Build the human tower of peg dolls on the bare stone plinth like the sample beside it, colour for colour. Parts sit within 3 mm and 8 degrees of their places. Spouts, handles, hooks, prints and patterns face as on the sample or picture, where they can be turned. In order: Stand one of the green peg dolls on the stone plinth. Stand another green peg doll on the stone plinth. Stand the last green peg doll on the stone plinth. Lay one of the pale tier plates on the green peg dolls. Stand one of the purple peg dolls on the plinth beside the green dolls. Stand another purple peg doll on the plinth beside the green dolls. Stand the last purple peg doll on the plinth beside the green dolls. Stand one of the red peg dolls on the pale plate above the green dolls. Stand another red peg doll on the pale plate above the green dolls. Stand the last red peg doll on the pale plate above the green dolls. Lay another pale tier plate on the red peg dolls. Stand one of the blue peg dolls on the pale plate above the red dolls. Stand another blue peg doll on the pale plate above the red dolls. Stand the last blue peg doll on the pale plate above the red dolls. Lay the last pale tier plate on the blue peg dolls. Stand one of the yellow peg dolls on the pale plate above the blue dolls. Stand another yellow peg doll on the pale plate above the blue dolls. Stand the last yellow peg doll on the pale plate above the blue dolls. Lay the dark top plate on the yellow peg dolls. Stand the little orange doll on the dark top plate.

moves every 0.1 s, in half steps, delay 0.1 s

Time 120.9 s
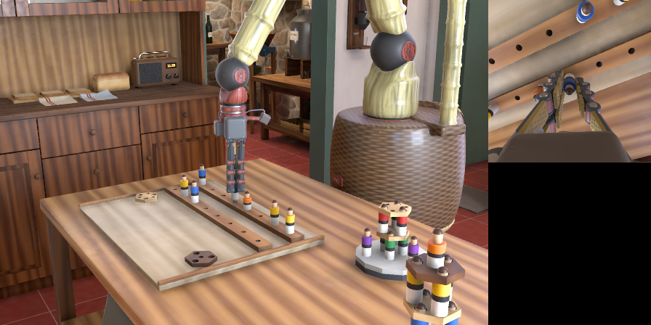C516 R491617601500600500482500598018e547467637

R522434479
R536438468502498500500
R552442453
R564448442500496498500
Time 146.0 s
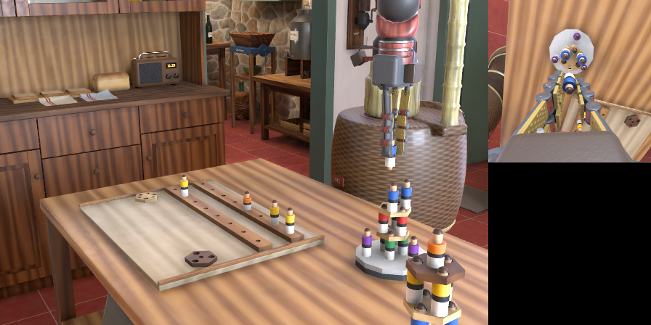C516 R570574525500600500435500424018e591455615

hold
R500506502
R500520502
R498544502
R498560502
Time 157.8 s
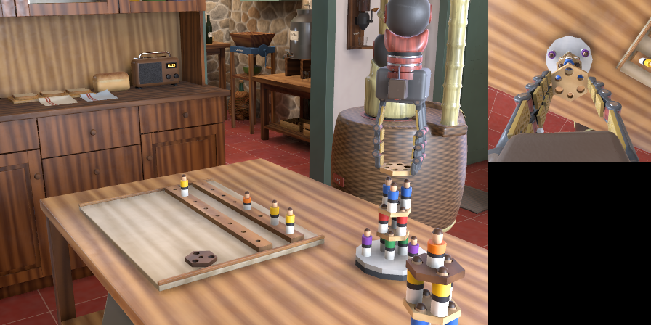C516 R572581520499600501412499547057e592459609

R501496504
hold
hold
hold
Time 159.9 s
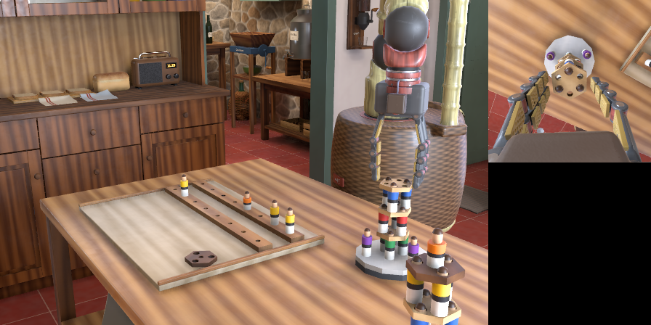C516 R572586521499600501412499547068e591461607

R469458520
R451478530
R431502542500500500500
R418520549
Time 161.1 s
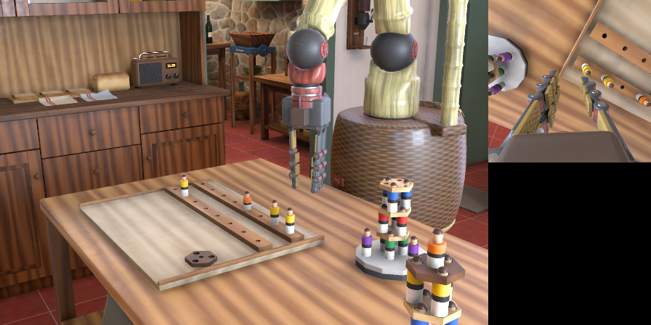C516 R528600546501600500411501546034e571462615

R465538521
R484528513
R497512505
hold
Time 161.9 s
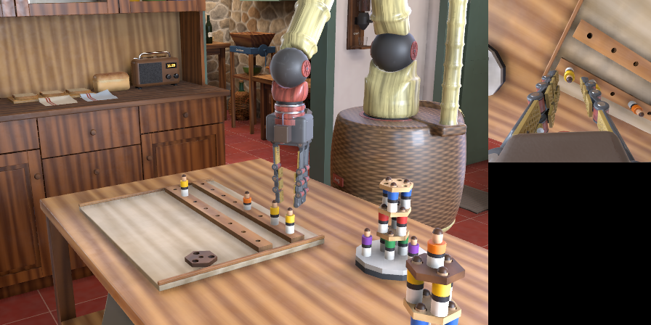C516 R522608549500600500411500546034e565467614

R503526504
R503536504
R503538505
R501532504500500500466
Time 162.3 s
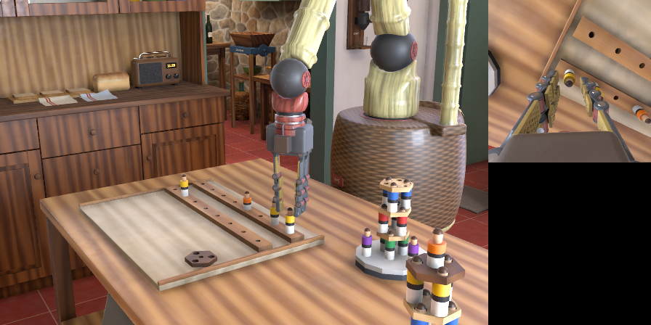C516 R522615550500600500411500546034e564470612

R501522504
R503514504
R502504502
hold
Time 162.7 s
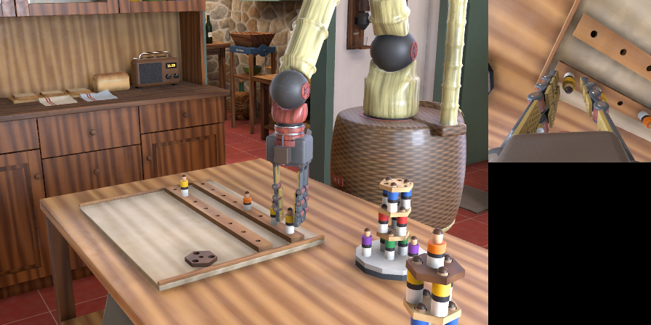C516 R522619550501600500411500546033e562474610

R500496502
hold
hold
hold
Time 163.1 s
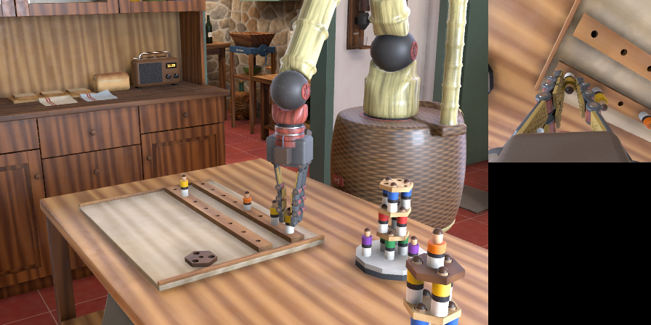C516 R522620550501600500411500546019e562474610

R502484502
R504470501
R511450496
R524436489
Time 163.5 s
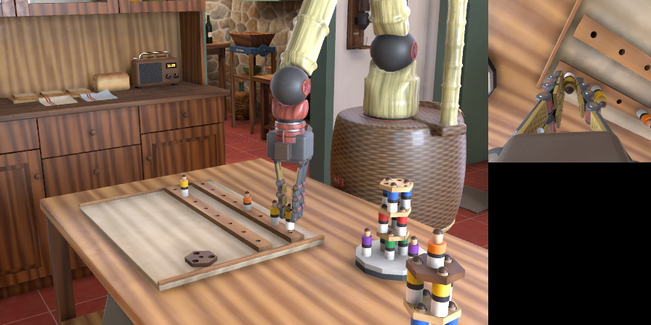C516 R522616549500600500411500546018e563472611

R546424474
R564420461500500500500
R575422454
R580426453
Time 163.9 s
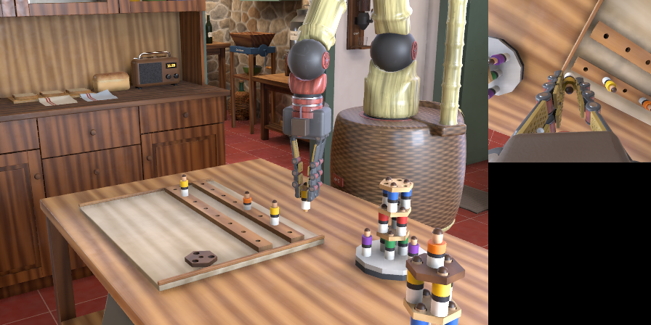C516 R532601543500600500411500546018e570465613

R582428451
R582430449
R584432449
R584432449
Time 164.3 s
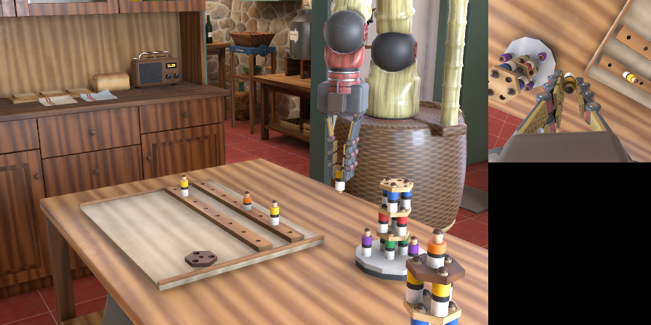C516 R549587533499600500411499546018e580459614

R586434450
R584436451
R576444454
R565454460
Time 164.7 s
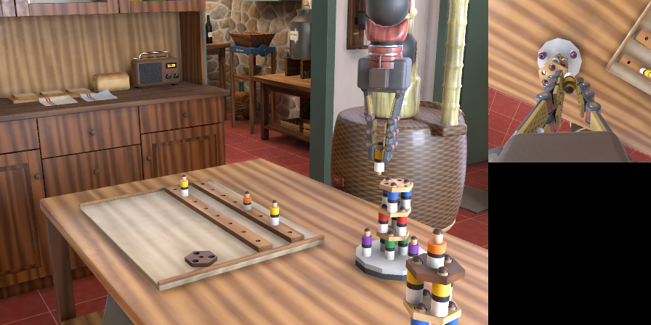C516 R566575522499600500411499546018e589457613

R548470474
R529484484
R513492495
hold
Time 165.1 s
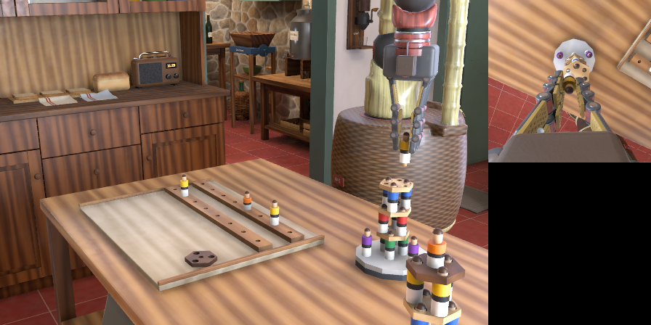C516 R575570516500600500411500546018e593456611

hold
hold
R503508504
R503520504
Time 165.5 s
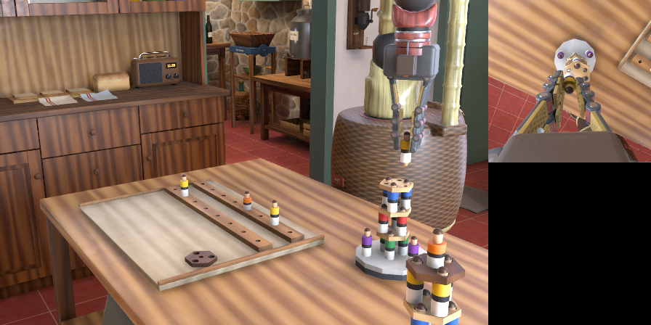C516 R575570516500600500411500546018e593456611

R503538504500500502500
R501544504
R501538506
R501524504
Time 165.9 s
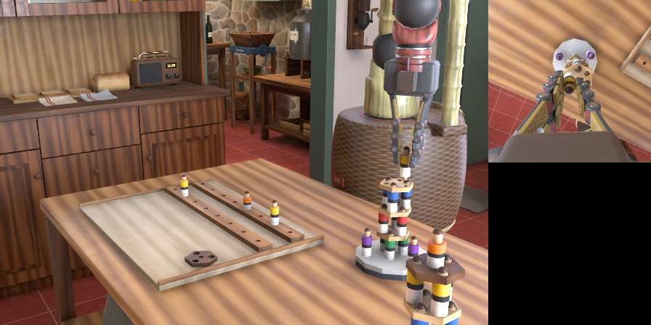C516 R575578516499600500411499546018e593459608

R501514504500500500500
R503510504
R503504504
hold
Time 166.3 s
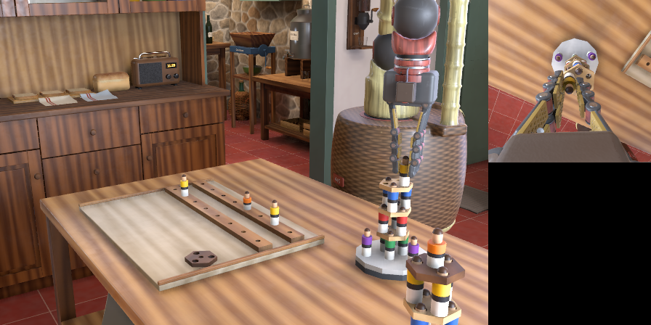C516 R575582516499600501411499546018e593460607

hold
hold
R500496502
R500496502500500500510
hold
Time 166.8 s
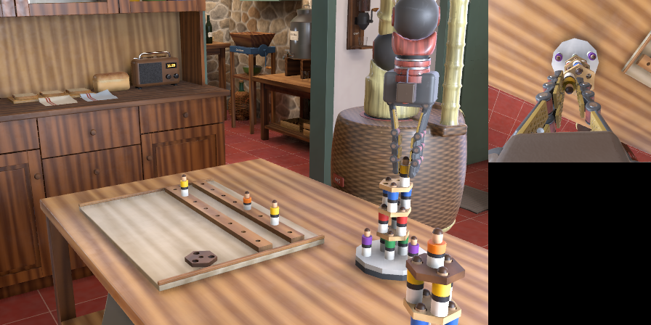C516 R575582517499600500411499546018e593460607

hold
hold
hold
hold
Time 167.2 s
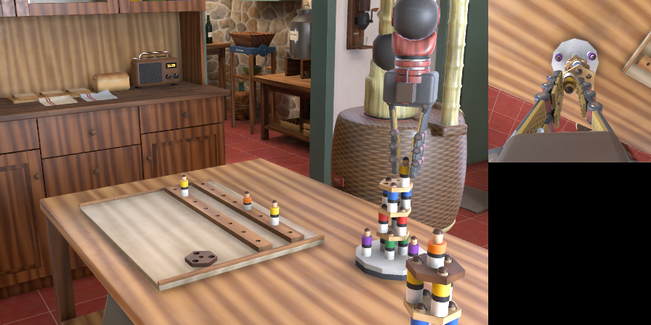C516 R575582516499600501411499546025e593461606

hold
R500486502
R501474504
R501454504
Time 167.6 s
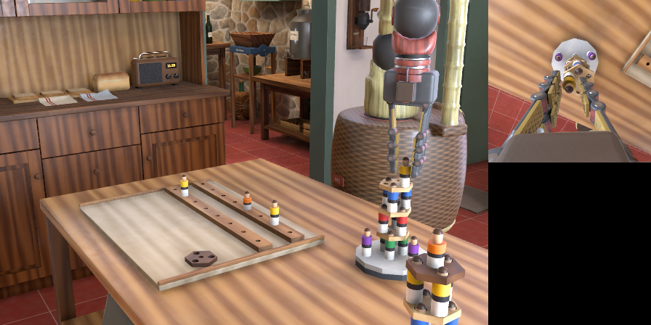C516 R575581516499600501411499546028e593460607

R501444506500500500506
R494444509
R483456516
R465476527500498500500
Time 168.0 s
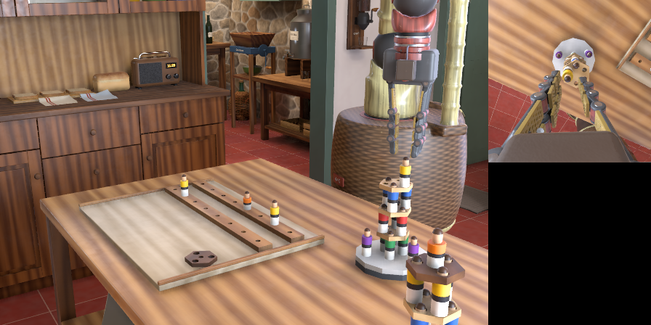C516 R574571518499600500411499546030e593457610

R453496538500496500500
R439514551500492500500
R430526557500492500500
R425540562500490500500
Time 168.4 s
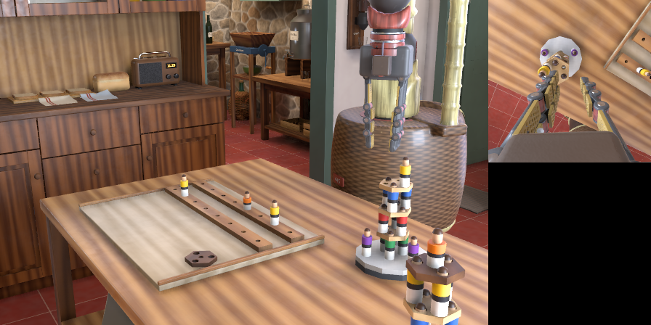C516 R563571525500600500410500543034e590454615

R425546562500490502500
R424548560500490502500
R426550560500490502500
R426550560500490500500
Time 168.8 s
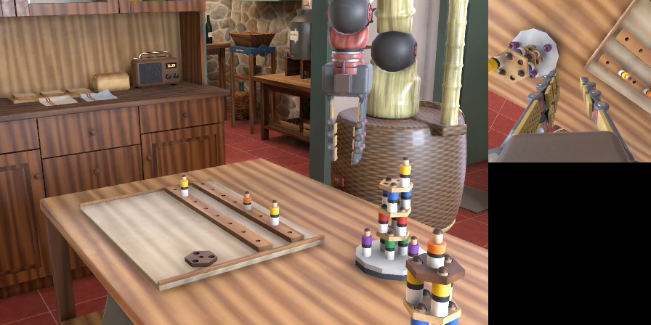C516 R547581537500600500407500536034e583455618

R426552560500490500500
R426552560500490502500
R426554560500490502500
R428554559500492502500
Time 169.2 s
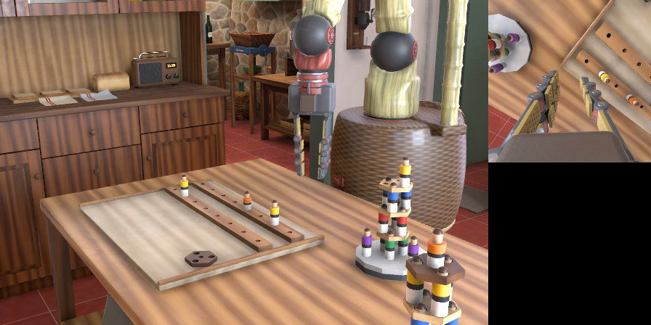C516 R531593549501600500404501529034e575458620

R430552557498492502500
R438546549498494502500
R451540542500494502500
R467528527
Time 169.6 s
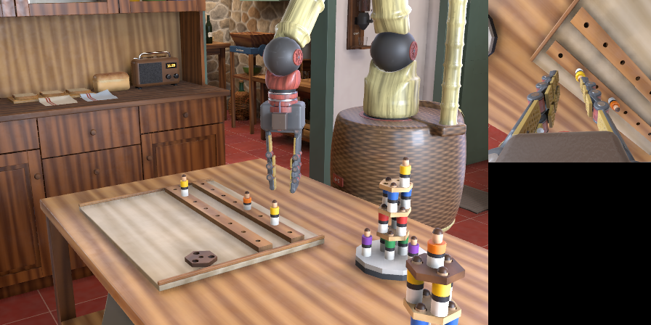C516 R518604560501600500403501524034e565463621

R483516516
R496506509
hold
hold
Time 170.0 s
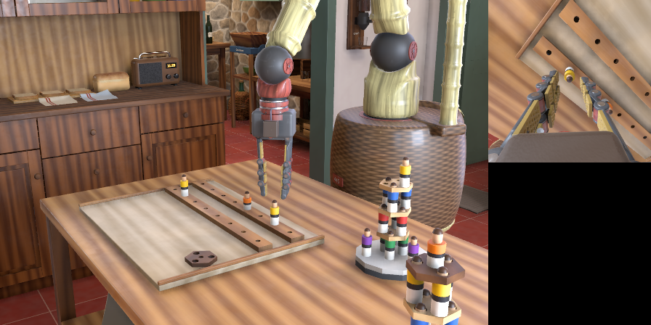C516 R514608562500600500403500523034e562465620

hold
R500504502
R500512502
R501526504
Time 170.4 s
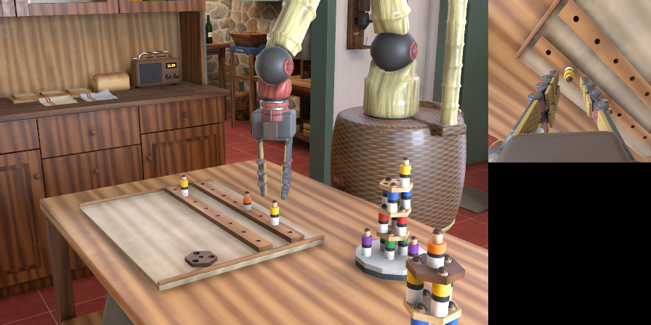C516 R514609562500600500403500523034e562465620

R501536504
R503538504
R502532502498500500466
R500522502
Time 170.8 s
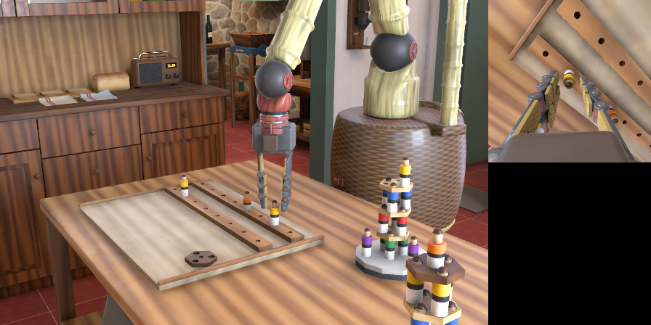C516 R514616562500600500403500523034e559469618

R501514504
hold
hold
hold
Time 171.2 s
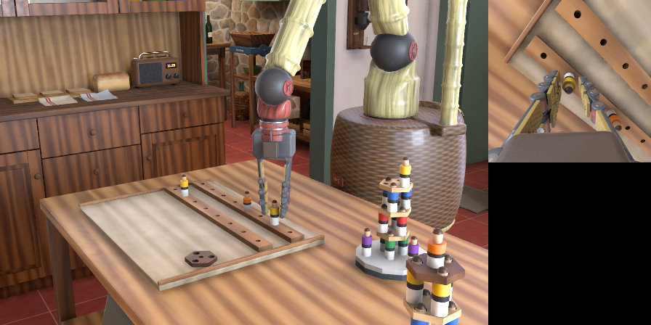C516 R514619562500600500403500523027e558471617

hold
R502498502
hold
hold
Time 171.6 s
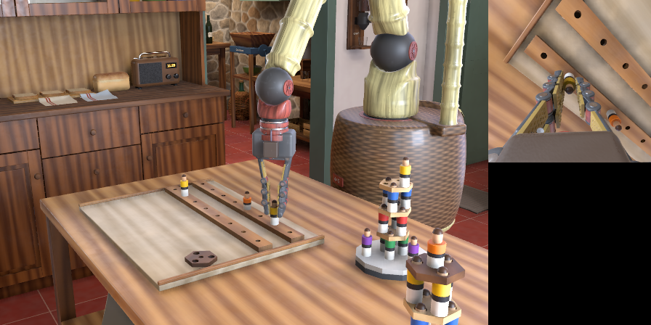C516 R514619562500600500403500523018e558471616

hold
R501486504
R504474501
R515454493500500500500
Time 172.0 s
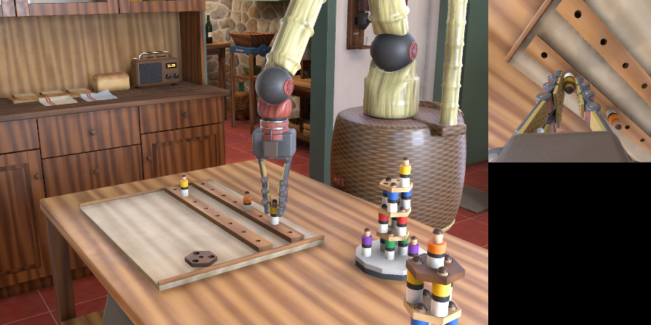C516 R514618562500600500403500523018e558471617

R530442486
R549428472500496500500
R566424462500494500500
R575422454500492500500
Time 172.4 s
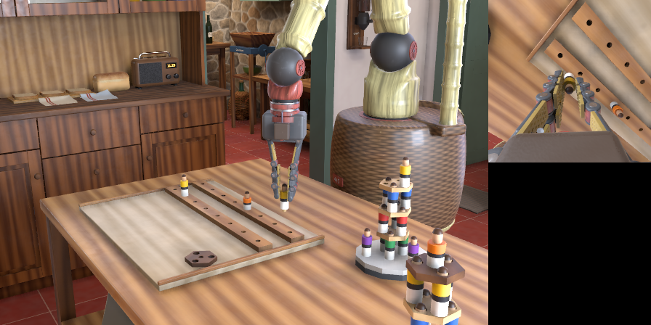C516 R521607558499600499402500522018e564465619

R578424454502492498500
R580426453500492498500
R580426453500490498500
R581428455500490498500
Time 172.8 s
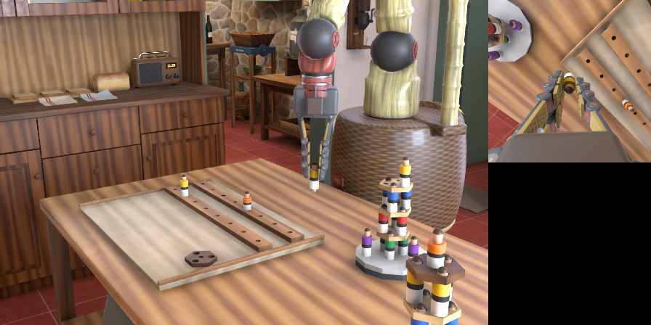C516 R537592548499600500401499516018e576457620

R580426453500490498500
R582428453500492498500
R582428451500492498500
R582430451500490498500
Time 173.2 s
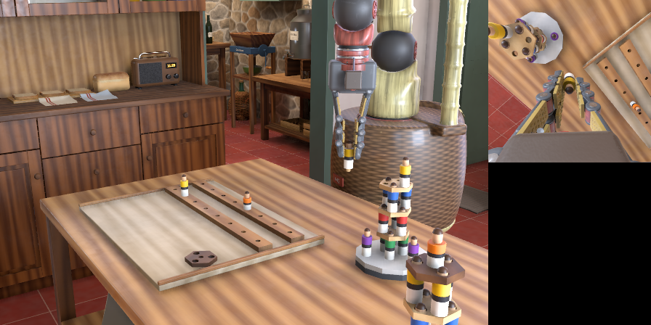C516 R554577538499600500400499510018e585453622

R580432453500490498500
R573440459
R562448465500496498500
R544466475500496498500
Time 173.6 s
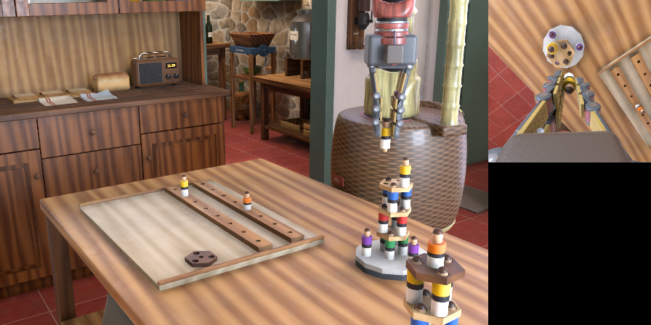C516 R569565529499600500400499504018e592450621

R529480484
R513492495
hold
hold
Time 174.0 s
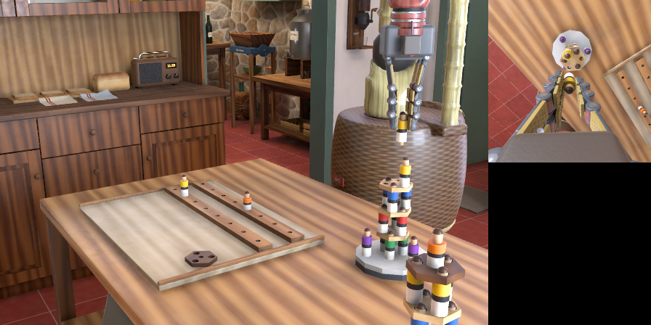C516 R574561525500600500400500503018e594450620

R503496504
hold
hold
hold
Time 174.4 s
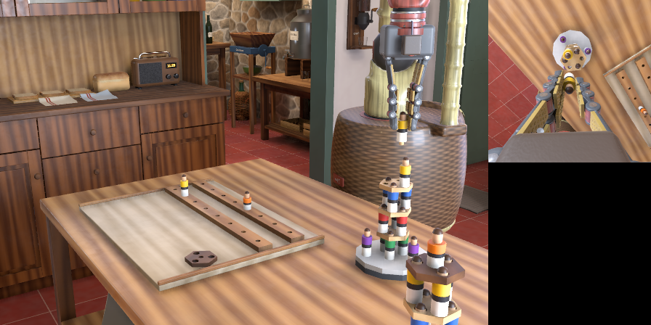C516 R575561525500600500400500503018e595450620

hold
R503506504
R503520504
R501544504500500502500
R501560504498500502500
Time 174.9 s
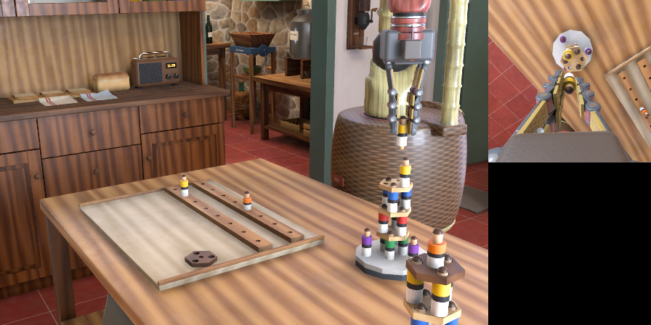C516 R575565525500600500400500503018e594451619

R501566504
R501558504
R501540504
R501526504
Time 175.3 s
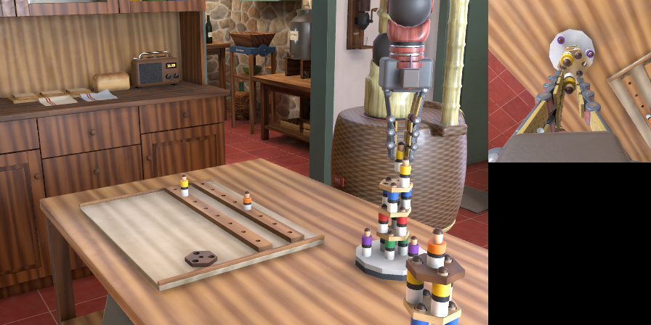C516 R574578525499600500400499503018e594454615

R503514504
R503510504
hold
R500498502
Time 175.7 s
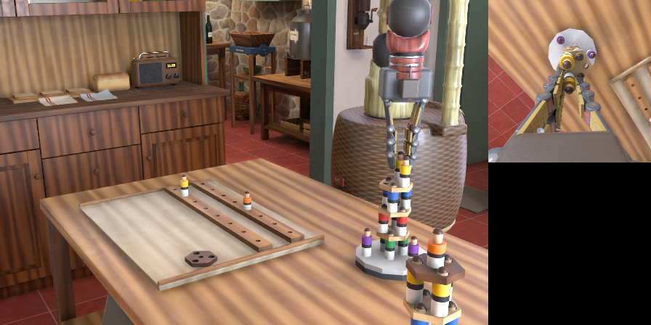C516 R575582526499600499400499503018e593456613

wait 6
R501496504
hold
hold
R500496502
R500496502500500500510
